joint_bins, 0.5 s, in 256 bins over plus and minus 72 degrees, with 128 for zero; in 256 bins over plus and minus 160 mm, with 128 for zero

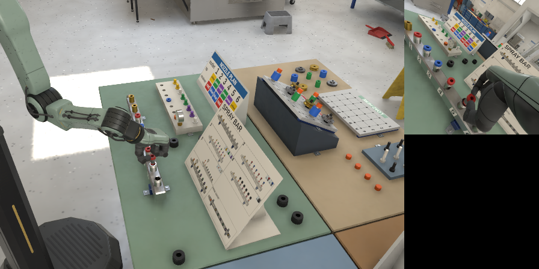R joints 81 9 99 37 -95 -66, 275 -429 125, 2 0 -100, 99 -14 2, 7, tips 22 37 128, 24 73 130, 8 54 76, -14 52 68. Torso joints 823. Base. Camera -339 -1176 977, 60 52 -61, 67 -74 3

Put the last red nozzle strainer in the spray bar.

128 127 122 128 134 124 0 128 128 128 128 128 128 128 128 128 128 128 128 128 128 128 128
